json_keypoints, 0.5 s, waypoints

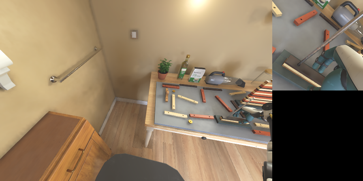R 532 -596 102, 1 0 -100, 100 3 1, 34, tips 15 22 124, 24 71 125, 6 71 125, -10 40 66, -22 39 60. Base. Head 12 42. Camera 95 12 675, 70 15 -70, 20 -98 -1
{"arm": {"points": [531.5, -596.3, 221.8, 504.9, -596.5, 101.6, 559.4, -594.8, 101.9], "thumb": [15.2, 21.9, 124.5], "index": [24.0, 71.4, 125.0], "middle": [5.9, 71.3, 125.0], "ring": [-10.2, 39.9, 66.1], "little": [-21.6, 39.2, 59.7]}, "base": [0.0, 0.0, 0.000], "head": [0.206, 0.735]}

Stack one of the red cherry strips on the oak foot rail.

{"arm": {"points": [466.4, -559.3, 225.4, 439.8, -558.2, 105.3, 494.3, -560.2, 105.6], "thumb": [15.4, 21.8, 124.5], "index": [24.0, 71.5, 124.9], "middle": [5.9, 70.6, 124.9], "ring": [-10.3, 39.8, 66.2], "little": [-21.4, 39.3, 59.7]}}
